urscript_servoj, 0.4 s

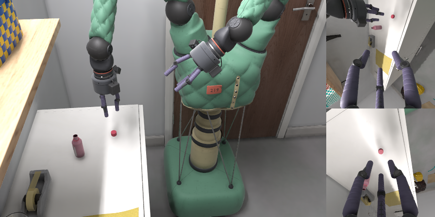R joints 44 1 29 106 -24 30 -34, 327 -474 129, 4 2 -100, -16 99 1, 42. L joints -36 18 33 97 65 22 11, 414 -248 296, 9 -75 -65, -54 51 -67, 60. Torso joints 262. Camera 1192 -362 845, -76 7 -64, 9 100 0
servoj([0.7684, 0.0251, 0.5106, 1.8496, -0.4232, 0.5312, -0.5894]) # right
rq_move(151) # right
servoj([-0.6230, 0.3135, 0.5683, 1.6994, 1.1302, 0.3856, 0.1913]) # left
rq_move(105) # left
set_torso([0.262])

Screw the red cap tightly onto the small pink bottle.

servoj([0.7773, 0.1989, 0.5376, 1.8040, -0.6442, 0.4220, -1.0319]) # right
servoj([-0.6950, 0.3849, 0.9507, 1.3489, 1.4108, 0.3141, -0.3576]) # left
